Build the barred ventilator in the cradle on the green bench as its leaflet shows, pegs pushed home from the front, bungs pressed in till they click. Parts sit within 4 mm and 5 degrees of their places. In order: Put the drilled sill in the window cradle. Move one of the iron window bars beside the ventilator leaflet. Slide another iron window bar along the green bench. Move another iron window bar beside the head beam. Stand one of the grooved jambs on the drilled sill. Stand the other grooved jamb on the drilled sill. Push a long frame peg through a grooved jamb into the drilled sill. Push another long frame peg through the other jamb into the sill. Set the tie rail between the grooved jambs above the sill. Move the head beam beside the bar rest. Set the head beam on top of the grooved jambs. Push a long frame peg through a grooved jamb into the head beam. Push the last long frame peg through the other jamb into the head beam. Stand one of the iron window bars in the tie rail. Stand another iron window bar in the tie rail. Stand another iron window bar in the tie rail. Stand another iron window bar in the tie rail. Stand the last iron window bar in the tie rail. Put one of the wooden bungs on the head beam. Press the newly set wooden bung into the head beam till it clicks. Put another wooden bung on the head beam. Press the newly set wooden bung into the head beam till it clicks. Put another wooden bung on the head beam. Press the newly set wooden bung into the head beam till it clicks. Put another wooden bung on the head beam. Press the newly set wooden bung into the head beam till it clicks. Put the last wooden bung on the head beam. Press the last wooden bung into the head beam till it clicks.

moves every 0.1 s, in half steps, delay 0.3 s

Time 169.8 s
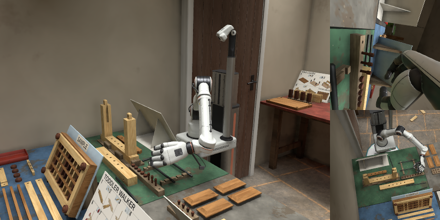C516 R483673613424540551441489420013t524543655i525590657m509562605r486557593l470556584e554588694

R497530471522484503500
R487538490512488501500
R488524501504494500500
hold
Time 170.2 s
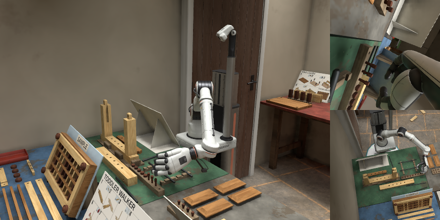C516 R485675601416528547453509412013t524543655i525590657m509562605r486557593l470556584e555594689

R500498502
hold
R498502504
R491514509
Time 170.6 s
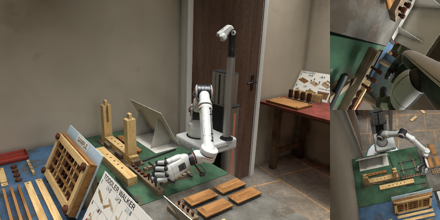C516 R483680599414524545457514411013t524543655i525590657m509562605r486557593l470556584e555597687

R480530514500498498500
R478532515
R482524512
R493514507500500500500
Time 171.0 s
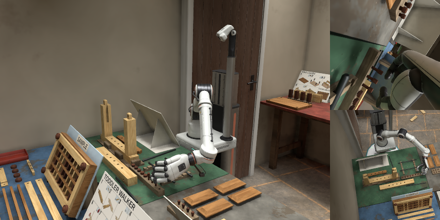C516 R482681600414524545458514411013t524543655i525590657m509562605r486557593l470556584e554598687

hold
hold
hold
hold
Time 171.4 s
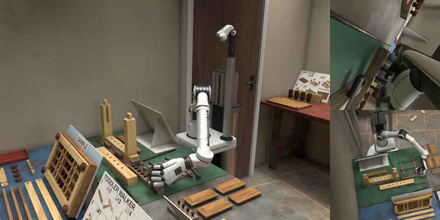C516 R478687602414525544458514410013t524543655i525590657m509562605r486557593l470556584e552599686

hold
R500496504
R500494504
hold
hold
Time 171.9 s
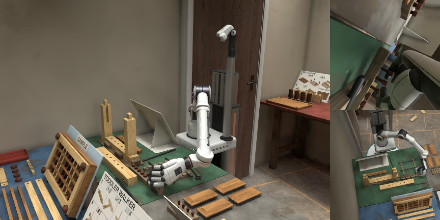C516 R479687602414525544458514410013t524543655i525590657m509562605r486557593l470556584e552599686

hold
Rt500505500i500495500
hold
Rt500504500i501495500
Rt500502500i501495500
Rt500502500i501495500
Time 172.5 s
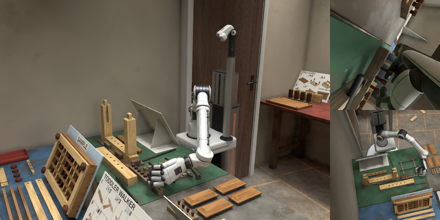C516 R478687602414525544458514410011t524544655i525589657m509562605r486557593l470556584e552598686

Rt500503500i500495500
Rt500504500i500495500
Rt500500499i500498499
R502498502t501503498i501496497m500500498r500501498l500500498
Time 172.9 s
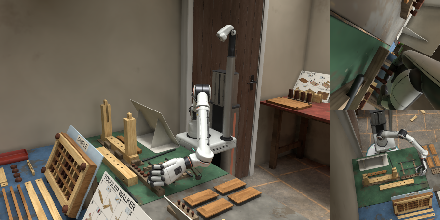C516 R478687602414525544458514410003t525548655i526582657m509562605r486557593l470556584e552598686

Rt501505497i501494496m500500495r500500496l501500496
R500492502r500500496
R500480502t500507497i501494497m500500495r500500496l501501496
R500468502m500500496r500501496l501501496
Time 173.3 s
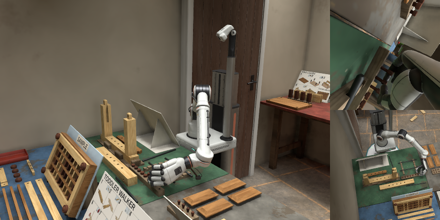C516 R478687602414525544458514410001t525549655i526580657m509562604r486557593l470556584e552599686

R502460502m500500496r500501496
R500452502498502500500m500500496r500501496l500501497
R496440500494506497500t501506498m500500496r500501496l500501497
R488436503487514492500m500500496r500501496l500501497
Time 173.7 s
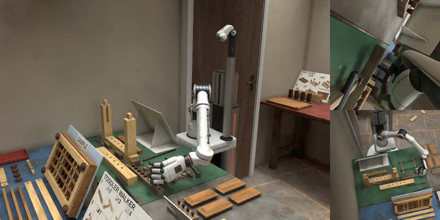C516 R478683602414525544458514410000t524550654i526580656m509562598r486557587l470557578e552597687

R477440507479520489500m500501496l500501497
R468448516475522489500r499502498
R461456525475524491500
R453464537475524491500
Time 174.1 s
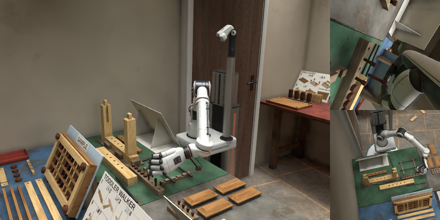C516 R477672602417529547454511412000t524550654i526579656m510562592r486558582l470558574e552592691

R444472546475524491500m500501499r500502499l500501500
R441478555475524491500
R438482561475524493500
R436484563477526493500
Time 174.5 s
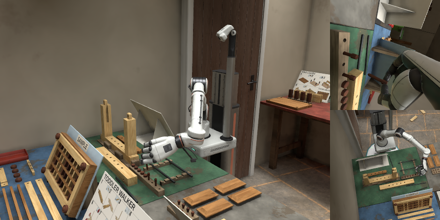C516 R469664607429545554439499420000t524550654i526579656m510563590r486560580l469559572e548588695

R436486565479528491500
R434486564479528491500
R433484566477526491500
R435486567479526489500
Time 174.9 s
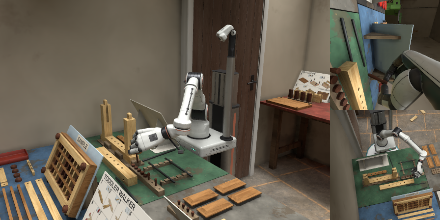C516 R457661620443560556425489434001t524550654i526579656m510564589r486561579l469560572e542583701

R435486567479528489500
R436488565479528489500
R435488567479528489500
R437490569479528491500
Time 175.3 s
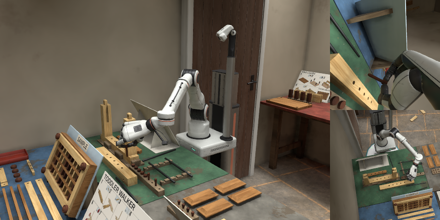C516 R443659634460573555412486454001t524550654i526579656m510564589r486561579l469560572e535579708

R439492571481528492500
R451494556485520492500
R479494528492508497500
hold
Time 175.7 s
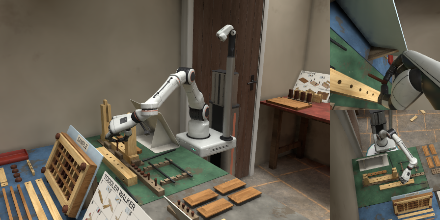C516 R430658648477584549404488476001t524550654i526579656m510564589r486561579l469560572e529577714

R502498500502500502500
hold
hold
hold
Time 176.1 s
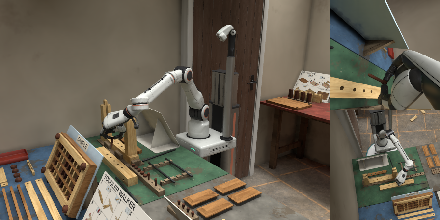C516 R424657655485588544401490486001t524550654i526579656m510564589r486561580l469560572e526577717

R478498534490512497500
R454498567483524494500
R447498586479528491500
R457498585479528491500
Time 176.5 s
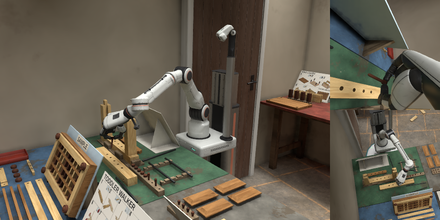C516 R424658655485588545402490486001t524550654i526579656m510564589r486561580l469560572e526577716

R469500589479530493500
R479504590478530497500
R495508592480530500500
R513512594482530498500
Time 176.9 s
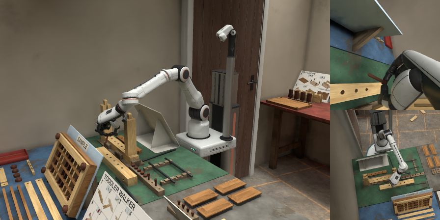C516 R415658670498594534400495506001t524550654i526579656m510564589r486561580l469560572e521575723

R529516594482530498500
R537520595484530500500
R543528596484530500500
R545532592486528500500
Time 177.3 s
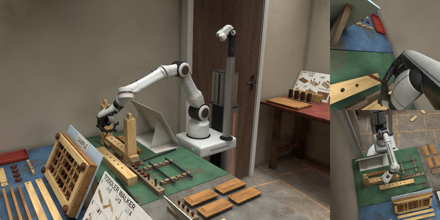C516 R414661689506598517404501530001t524550654i526579656m510564589r486561580l469560572e523570734

R543534594488528501500
R539536597488528501500
R530538600486528500500
R522540599486528500500
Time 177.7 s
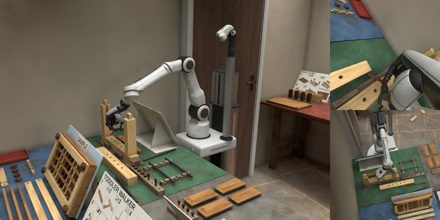C516 R423667709508600502413506550001t524550654i526579656m510564589r486561579l469560572e532564745

R508542600486526500500
R498546600486526502500
R484550597484526502500
R475552588483524504500
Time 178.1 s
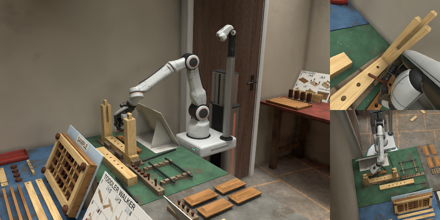C516 R430677732506599487427513567001t524550654i526579656m510564589r486561579l469560572e540561754

R466554580485522506500t502507498i501494498
R462550568487520506500
R466540550491514505500
R474528533493510505500
